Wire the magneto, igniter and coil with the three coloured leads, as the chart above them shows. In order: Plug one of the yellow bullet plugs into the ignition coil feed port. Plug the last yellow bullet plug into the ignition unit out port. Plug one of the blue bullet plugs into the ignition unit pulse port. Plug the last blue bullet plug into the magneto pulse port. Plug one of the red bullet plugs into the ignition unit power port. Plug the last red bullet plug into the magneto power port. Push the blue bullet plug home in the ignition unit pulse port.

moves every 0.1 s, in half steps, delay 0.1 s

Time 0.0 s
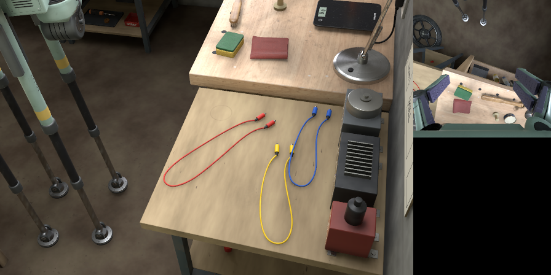C547 R447673589500600500496500600120e385654640

hold
B503499497
B512496488
B523492475
B534487463
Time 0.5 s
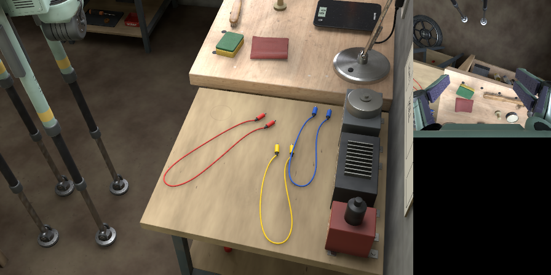C547 R452673583500600500500500600120e392654636

B544483452
B552480444
B557478438
B559477436
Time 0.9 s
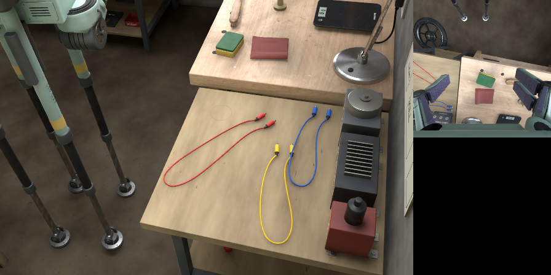C547 R477673552500600500516500599120e426654614

B558477436
B557477437
B553479442
B548481448
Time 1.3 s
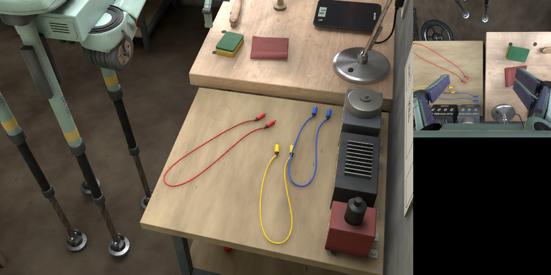C547 R498674512500600500534500594120e459654583

B541484455
B530489467
B519493479
B508497491
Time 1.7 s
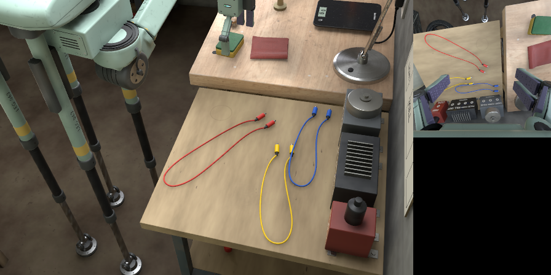C547 R506674488500600500544500590120e476654562

hold
hold
hold
hold
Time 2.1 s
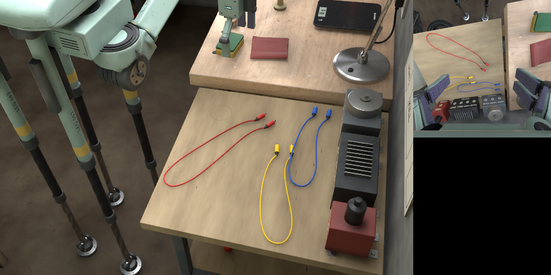C547 R506673488500600500544500590120e476654562

hold
hold
R508514491500484500460e510506497
R519530483500466500460e511502494
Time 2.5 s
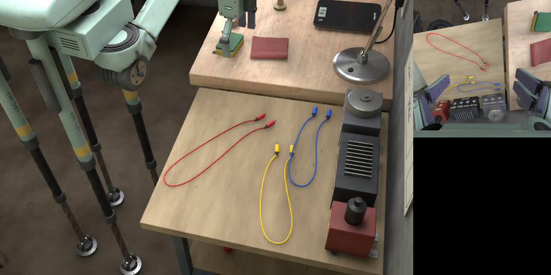C547 R506674487500600500540500592120e477654562

R533554470500448500460e514500489
R541574459500432500460e518496484
R546584455500424500460e525502481
R548588454499420498460e537516477
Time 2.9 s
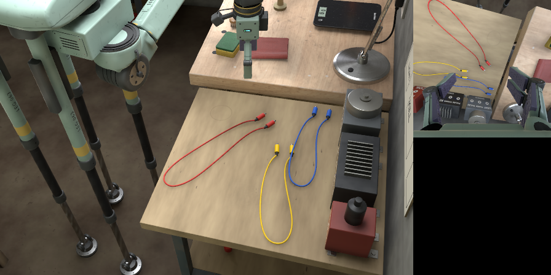C547 R514689479499600501494499600092e481654558

R546588455499420498460e536514475
R547588456499420498460e547528472
R547586456500420497460e548530471
R549588452499420498460e556544465
